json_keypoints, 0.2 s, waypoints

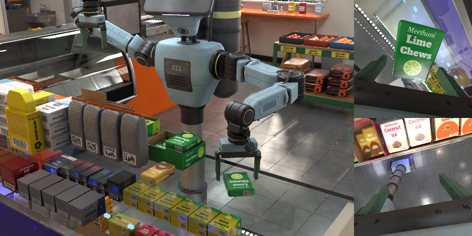R 288 -299 342, -1 0 -100, 0 -100 0, 110. L 455 499 32, 1 -1 -100, 65 -76 1, 110. Camera 1570 1126 702, -74 -57 -35, -61 80 -2
{"right": {"points": [289.2, -299.6, 461.7, 288.4, -234.3, 341.8, 288.5, -364.3, 341.5]}, "left": {"points": [454.2, 500.4, 151.6, 497.3, 450.2, 32.3, 412.9, 548.6, 30.9]}}

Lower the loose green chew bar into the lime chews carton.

{"left": {"points": [454.0, 500.5, 151.5, 484.4, 465.8, 32.0, 425.4, 533.3, 31.0]}}
